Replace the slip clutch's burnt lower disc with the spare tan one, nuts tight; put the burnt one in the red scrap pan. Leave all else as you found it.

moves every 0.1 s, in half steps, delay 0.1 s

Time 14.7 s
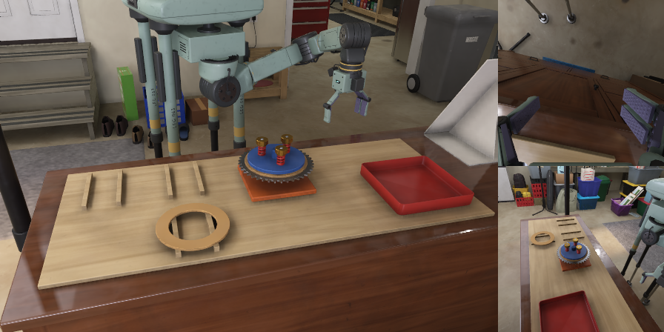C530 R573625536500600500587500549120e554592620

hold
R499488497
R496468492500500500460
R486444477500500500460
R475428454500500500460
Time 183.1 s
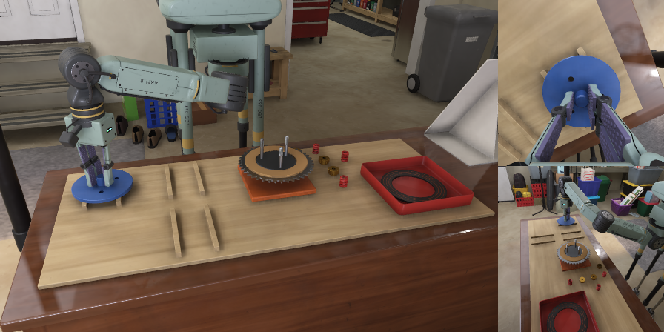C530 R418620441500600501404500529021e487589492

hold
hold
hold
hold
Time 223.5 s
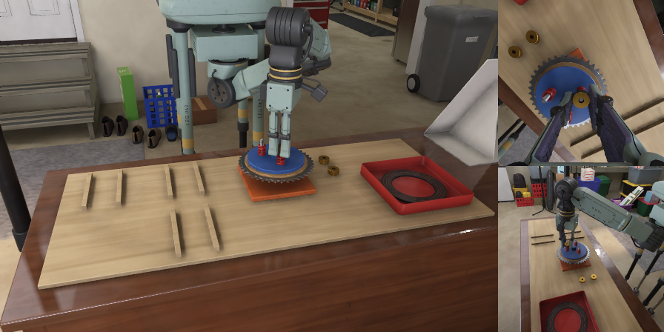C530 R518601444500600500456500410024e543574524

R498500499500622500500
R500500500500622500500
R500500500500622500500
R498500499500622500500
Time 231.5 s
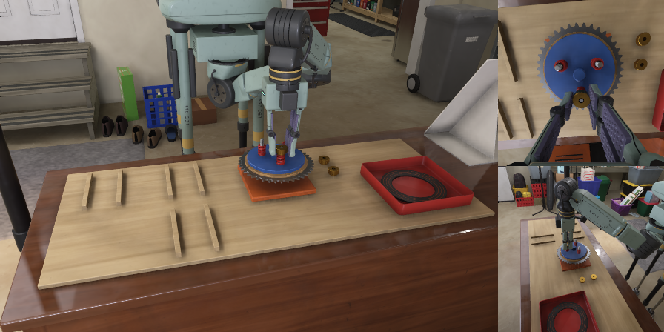C530 R518602444500600500600500509027e544581521

hold
R500502500500492500500
R500500500500450500500
R500500500500406500500
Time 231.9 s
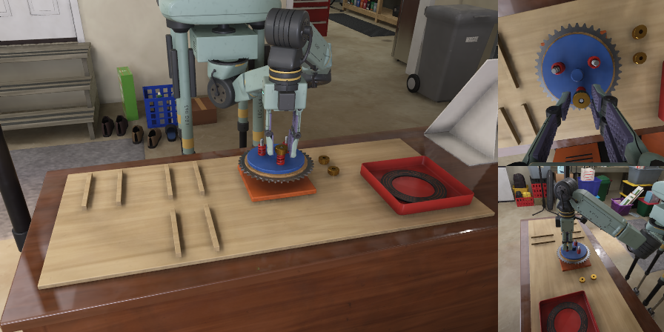C530 R518602444500600500600500509034e544581521

R500500500500382500500
R500500500500378500500
R500498500500376500500
R502500501500376500500
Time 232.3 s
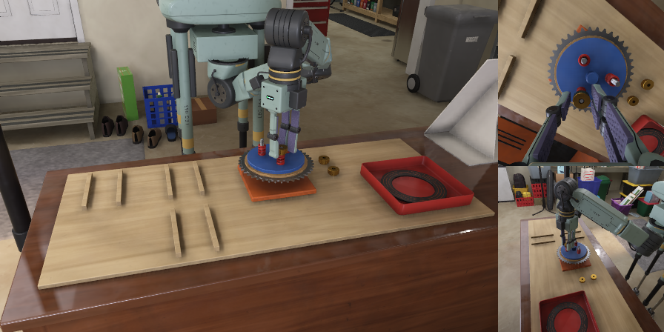C530 R518602444500600500559500581034e543578522

R500500500499378502500
R500500500500378500500
R500498500500378500500e493472515
R500498500498376499500
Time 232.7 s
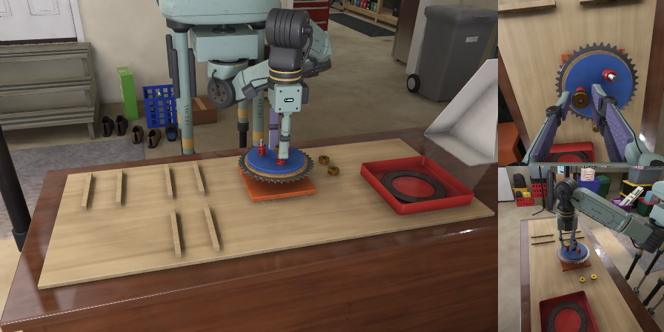C530 R518602444500600500474500597034e543574524

R502500501498378499500
R500500500500376500500e499496504
R500500500499380502500
R500500500499378502500e503506499
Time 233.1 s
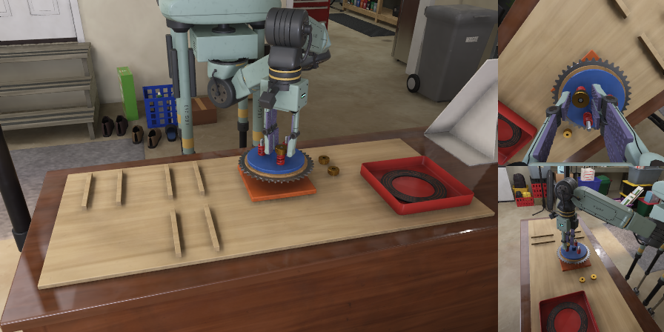C530 R518602444500600500409500542034e541570527

R502500501500376500500
R500500500500376500500e501504498
R500500500500378500500e501502498
R500500500500380500500e498500499
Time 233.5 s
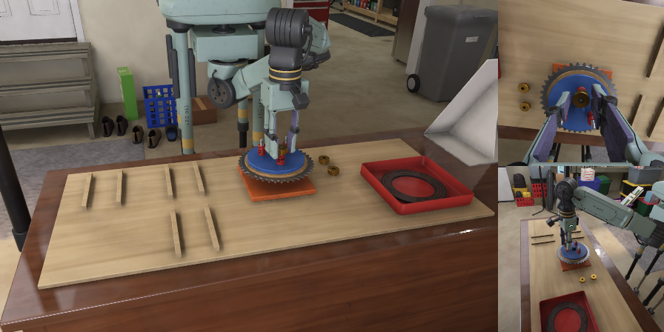C530 R518602444500600500416500445034e542570527

R500500500500378500500e499502497
R498500499500380500500
R500500500499376502500e501500496
R500500500500378500500
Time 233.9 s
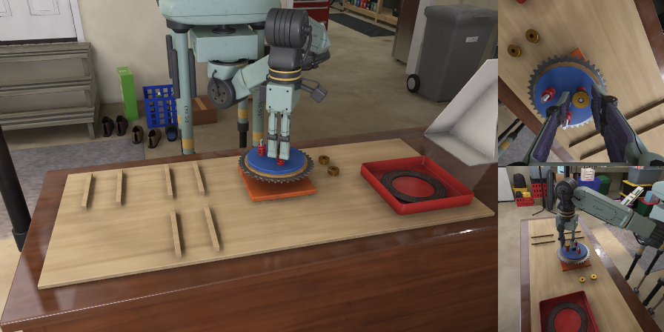C530 R518602444500600500490500400034e541570527

R500500500500378500500e500498500
R500500500500386500482e501504498
R500500500499428502500
R500500500500472500500
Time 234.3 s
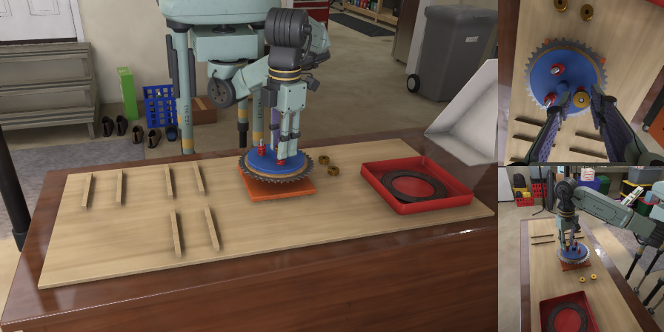C530 R518602444500600500558500418029e541570527

R500500500500494500500
hold
hold
hold
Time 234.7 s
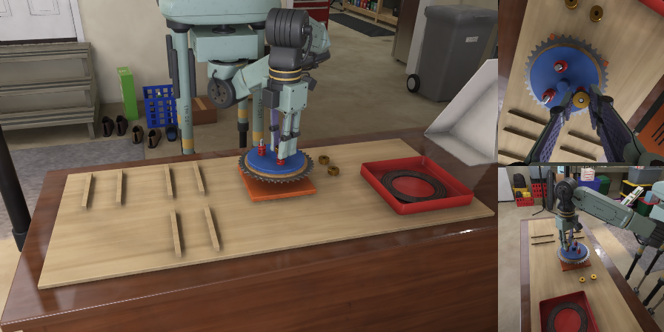C530 R518602444500600500562500422025e541570527

hold
hold
hold
R500500500500550500500
R500500500500598500500
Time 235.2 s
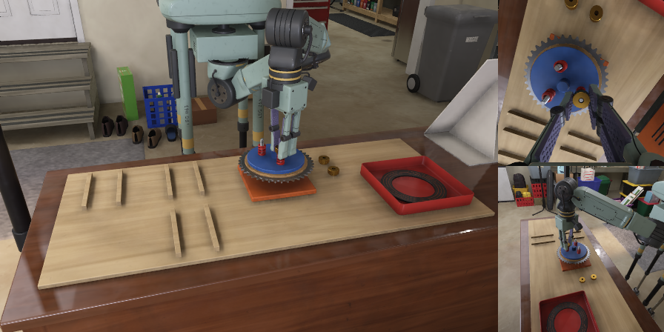C530 R518602444500600500560500420024e541570527

R500500500500620500500
R500500500500620500500
R500500500500624500500
R500500500500622500500
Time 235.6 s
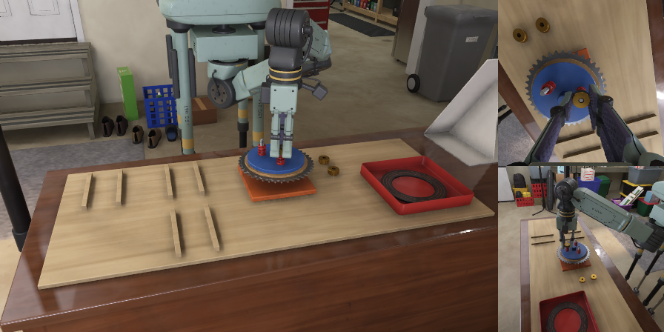C530 R518602444500600500478500402024e543574525

R500500500500620500500
R500500500500620500500
R500500500500622500500
R500500500500622500500
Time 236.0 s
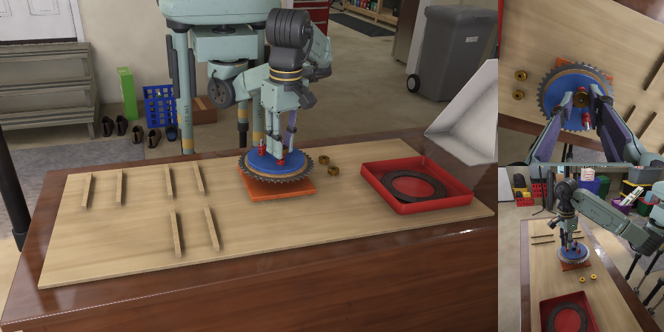C530 R518602444500600500411500455024e544578523

R498500499498622499500
R498500499498620499500
R498500499500622500500
R498500499500622500500e500500500
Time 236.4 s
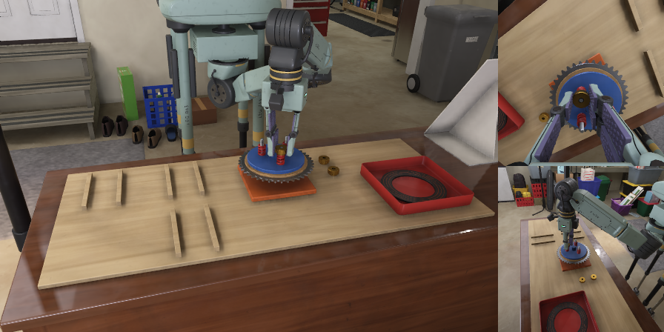C530 R518602444500600500409500541024e544581521

R498500499500622500500
R498500499500620500500e499498502
R497500501500624500500
R497500501498622499500e501498503
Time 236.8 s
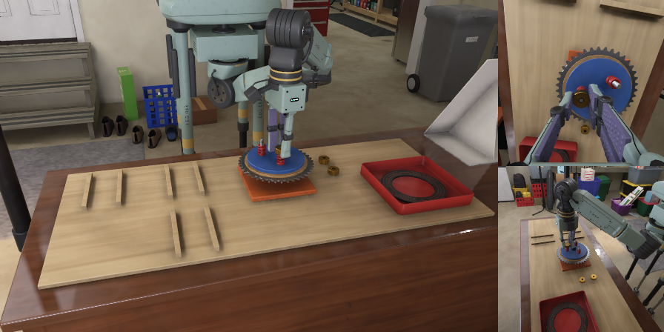C530 R518602444500600500473500596024e544582521

R497500501498624499500
R497500501500620500500e501498503
R499500502500622500500
R499500502500620500500e501498503
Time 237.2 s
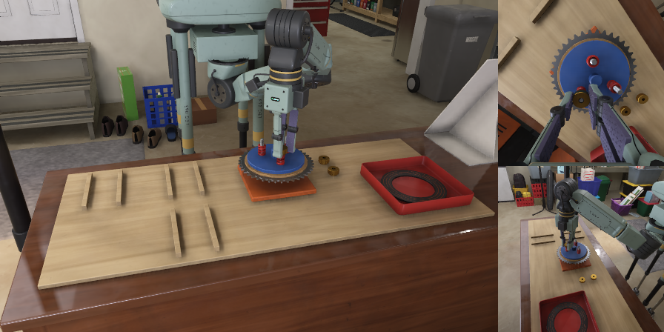C530 R518602444500600500558500582024e544582521

R499500502500622500500
R499500502500614500510e499498502
R499500502500574500509
R500500500500528500500
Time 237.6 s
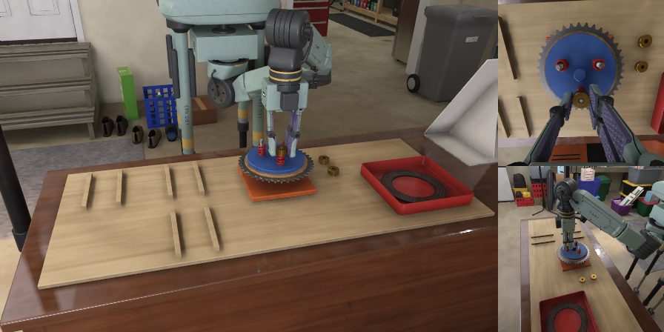C530 R518602444500600500599500512028e544582521

hold
R500500500500492500500
R500500500500450500500
R500500500500406500500
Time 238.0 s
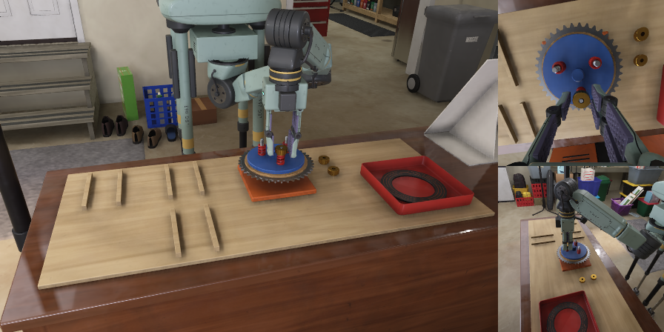C530 R518602444500600500599500513034e544582521

R500500500500384500500
R500500500500380500500
R500498500500376500500
R502500501500376500500
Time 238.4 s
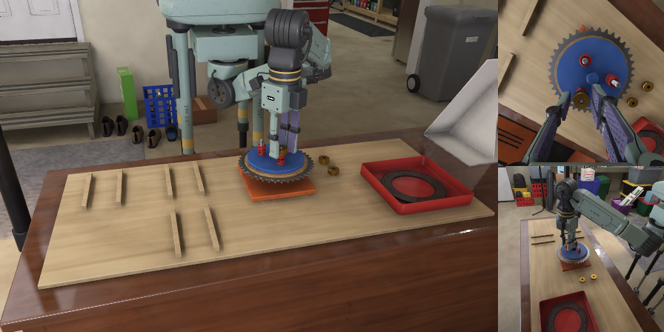C530 R518602444500600500557500582034e544579522

R500500500500380500500
R500500500500380500500
R500500500500380500500
R500500500498378499500e494472517
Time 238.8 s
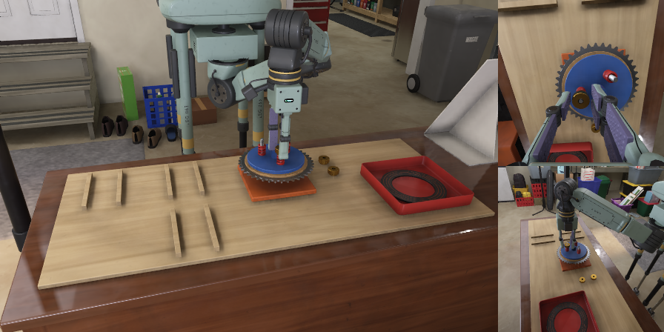C530 R518602444500600500474500596034e543575524

R500500500498376499500
R500498500499380502500e498492506
R500500500499378502500
R500502500500378500500e501502498
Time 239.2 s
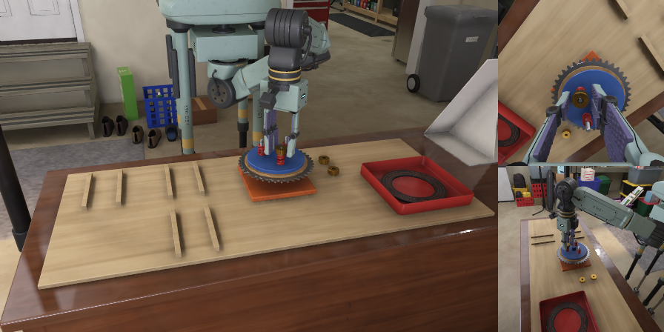C530 R518602444500600500409500540034e541570526

R500498500500378500500e503502499
R500500500500378500500
R502500501500378500500e500500500
R499500502500380500500
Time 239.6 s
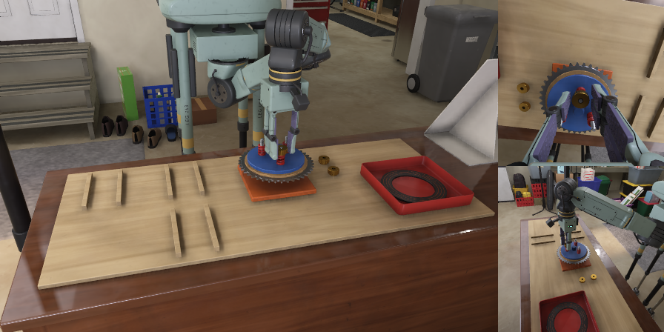C530 R518602444500600500411500455034e541570527

R500500500500378500500e501504498
R500500500500378500500e500500500
R500500500500378500500e503508497
R500500500500376500500
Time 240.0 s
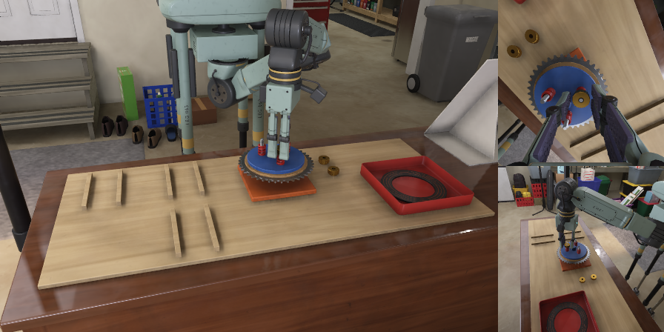C530 R518602444500600500479500402034e541570527

R500500500500380500500e496490505
R500500500500386500482
R500500500500426500500
R500500500500474500500
